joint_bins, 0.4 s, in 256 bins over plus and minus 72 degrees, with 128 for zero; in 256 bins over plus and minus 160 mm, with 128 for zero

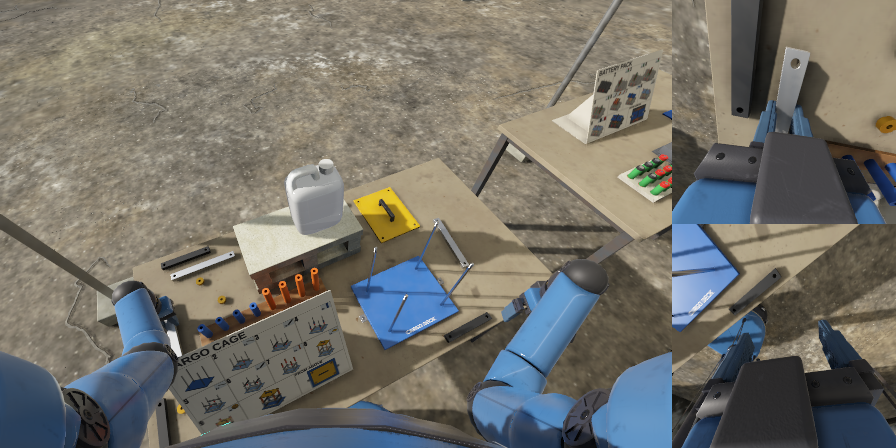R joints 44 8 98 0 -106 -44, 371 -495 201, 0 0 -100, 0 -100 0, 94. L joints 43 21 47 0 -68 -14, 405 522 25, 0 0 -100, 49 -87 0, 23. Torso joints 784. Base. Head 0 54. Camera 104 1 980, 58 0 -81, 0 -100 0

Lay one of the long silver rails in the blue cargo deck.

128 128 128 128 128 128 255 125 126 152 128 108 126 1 128 128 128 128 128 128
